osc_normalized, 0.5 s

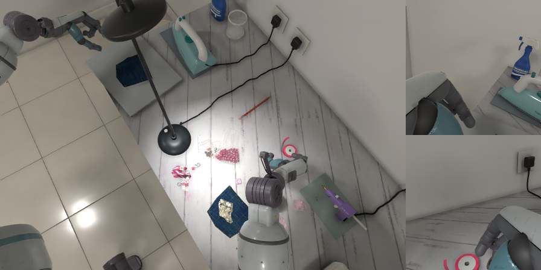R 871 98 64, 34 52 -79, 84 -54 1, 40, tips 21 16 147, 22 100 148, 8 55 93. L 526 824 154, 45 -45 -77, -71 -70 -1, 25, tips 21 -27 153, 22 -89 155, 9 -55 93. Camera 469 33 986, 20 29 -94, 84 -54 2

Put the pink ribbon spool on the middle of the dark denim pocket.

[0.224, -0.039, -0.079, -0.008, 0.014, 0.026, 0.31, 0.009, 0.000, -0.001, 0.000, 0.000, 0.000, 0.000, 0.000, 0.000, 0.000, 0.000, 0.000, 0.000, 0.000, 0.000, 0.59, 0.000, 0.000, 0.000, 0.000, 0.000, 0.000, 0.000, 0.000, 0.000]
